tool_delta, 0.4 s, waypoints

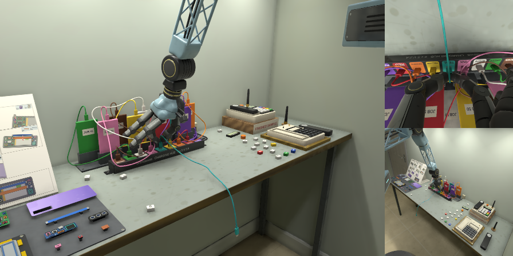R -113 333 973, -25 94 24, -81 -7 -58, 1, tips 0 -11 175, 30 124 157, 0 13 178, -30 124 158. Base. Camera 1231, 0 29 96, 100 0 0

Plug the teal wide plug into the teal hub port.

R505498512501501500499t500502499i500500500m500493498r500503497 B500500500
